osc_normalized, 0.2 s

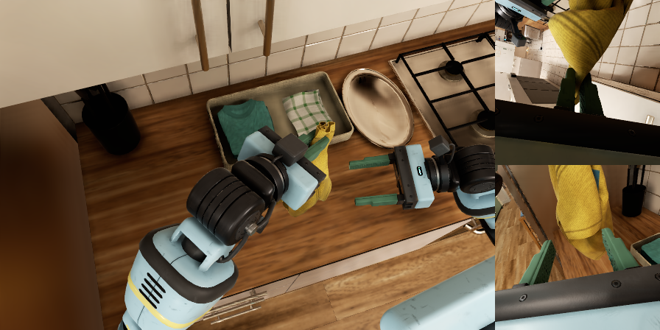R 469 30 1266, 25 94 -22, 97 -26 -1, 64. L 504 130 1424, 44 -80 -42, 88 48 0, 8. Base. Camera 265 317 1944, 40 -13 -91, -29 -96 1

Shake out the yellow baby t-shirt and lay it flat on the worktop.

[0.000, 0.000, 0.000, 0.000, 0.000, 0.000, -0.16, 0.000, 0.000, 0.000, 0.000, 0.000, 0.000, 0.91, 0.000, 0.000, 0.000]
